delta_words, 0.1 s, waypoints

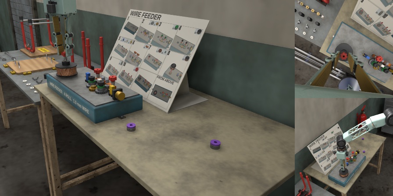R -377 295 1279, 0 100 0, 86 0 -51, 38. Base. Camera 1308, 0 38 92, 100 -1 0

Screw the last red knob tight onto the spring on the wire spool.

R right 0 ccw 1 close 38 B500500500
